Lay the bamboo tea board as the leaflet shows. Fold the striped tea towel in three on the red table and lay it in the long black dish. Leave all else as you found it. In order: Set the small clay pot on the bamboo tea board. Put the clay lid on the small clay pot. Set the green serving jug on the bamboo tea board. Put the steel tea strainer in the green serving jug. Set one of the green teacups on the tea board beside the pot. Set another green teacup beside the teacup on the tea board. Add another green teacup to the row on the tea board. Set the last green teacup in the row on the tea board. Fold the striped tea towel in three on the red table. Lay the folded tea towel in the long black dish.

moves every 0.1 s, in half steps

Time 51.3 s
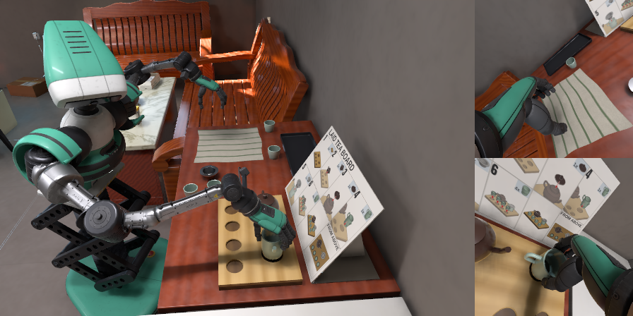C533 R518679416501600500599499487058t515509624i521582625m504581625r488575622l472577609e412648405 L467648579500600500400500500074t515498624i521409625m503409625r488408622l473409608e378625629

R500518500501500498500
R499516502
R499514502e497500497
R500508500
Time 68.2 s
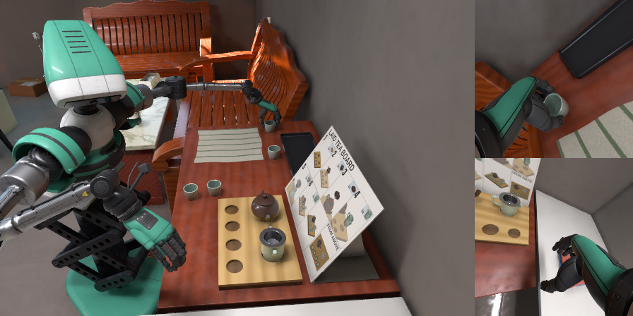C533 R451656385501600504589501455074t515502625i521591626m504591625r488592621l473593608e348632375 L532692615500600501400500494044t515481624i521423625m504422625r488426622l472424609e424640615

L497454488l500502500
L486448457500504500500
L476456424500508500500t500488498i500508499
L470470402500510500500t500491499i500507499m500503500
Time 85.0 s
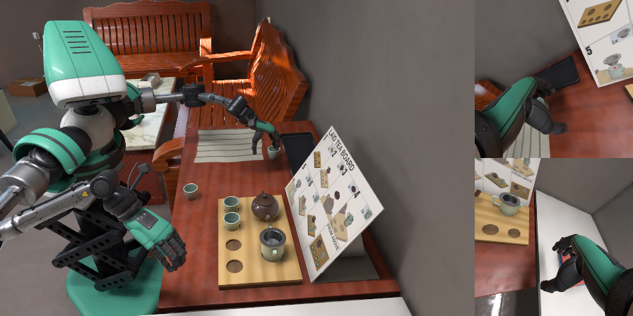C533 R451656385501600504589501455074t515502625i521591626m504591625r488592621l473593608e348632375 L522670524500600500407500464074t515498624i521409626m504409625r488408622l473407608e449637583

L542530599500464500500
L540532598500464500500
L538534593500466500500
L535530585501470498500e497502507
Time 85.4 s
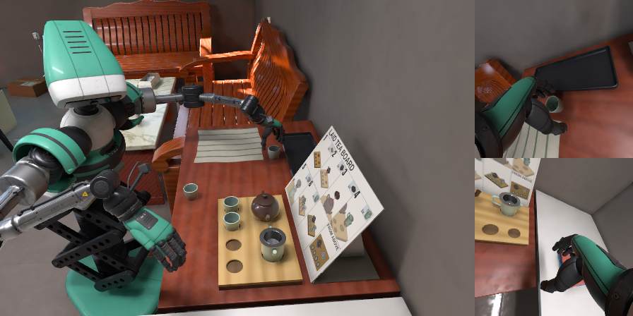C533 R451656385501600504589501455074t515502625i521591626m504591625r488592621l473593608e348632375 L530677544499600500419499441074t515498624i521409626m504409625r488408622l473407608e447639586

L527524564501476498500
L518516545501482498500
L508510523
L503502508
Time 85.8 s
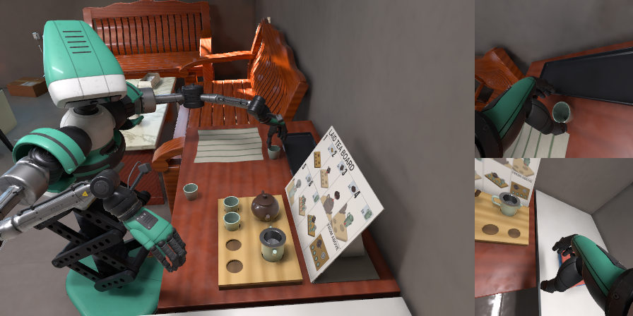C533 R451656385501600504589501455074t515502625i521591626m504591625r488592621l473593608e348632375 L535681554500600500428500431074t515498624i521409626m504409625r488408622l473407608e447640587

hold
hold
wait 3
L494514499499500502500
L489530500
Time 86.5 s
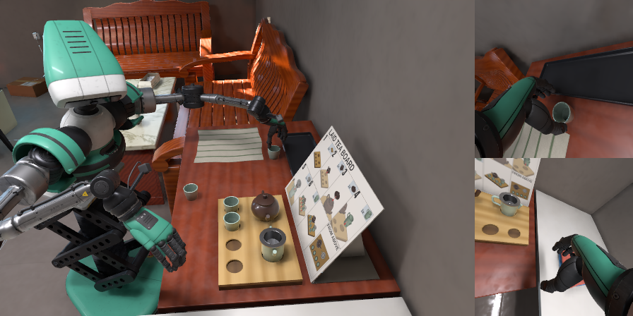C533 R451656385501600504589501455074t515502625i521591626m504591625r488592621l473593608e348632375 L534681554500600500427500431074t515498624i521409626m504409625r488408622l473407608e447640587

L489542500
L493542501t500497500i500501500m500503500r500502500l500502501
L497538501t500495500i500503500m500505500r500504500l500504501
L500528500m500505500l500505501
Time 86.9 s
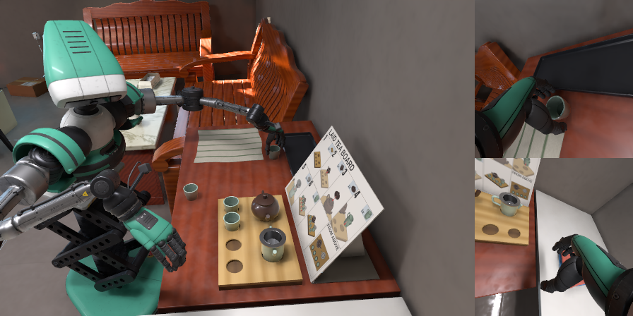C533 R451656385501600504589501455074t515502625i521591626m504591625r488592621l473593608e348632375 L533690554500600500427500431070t515496624i521410626m504411625r488410622l473409609e446644588

L498516499t500495500i500504500m500504500r500504500l500504501
Li500504500r500504500l500502500
Lt500501500i500499500m501500500
Lt500496500i500501500m500502500
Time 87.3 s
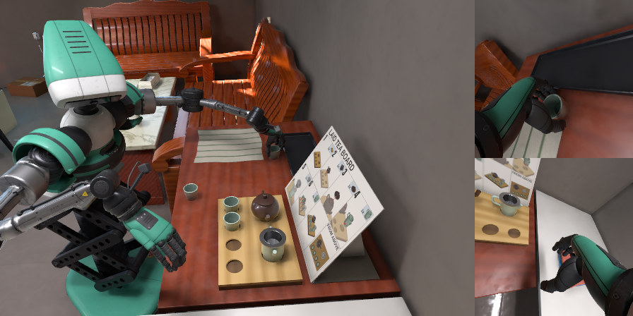C533 R451656385501600504589501455074t515502625i521591626m504591625r488592621l473593608e348632375 L533692554500600500427500431063t515492624i521413626m504415625r488415622l473414609e445644588

Lt500498500i500502500m500503500r500502500l500502500
Lt500492500i500509500m500505500r500505500l500505500
Lt500496500i500510500m500505500l500505500
Lt500496500i500504500m500505500r500505500l500505500
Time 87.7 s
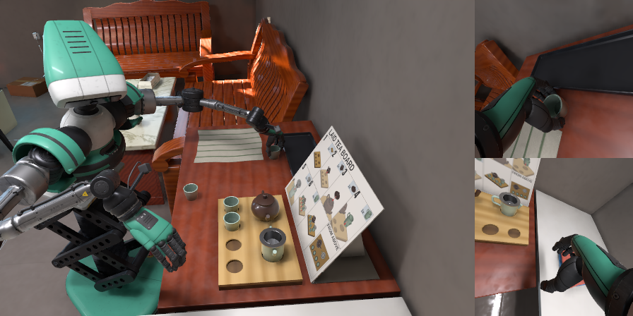C533 R451656385501600504589501455074t515502625i521591626m504591625r488592621l473593608e348632375 L533692554500600500427500431050t515486625i521422626m504420625r488420622l473419609e445644588

Lt500496500i500504500m500505500r500504500l500504500
Lt500498500m500501500
Lt500493499i500506499m500501500r500505500l500505500
Lt501488498i500507499m500502499r500505500
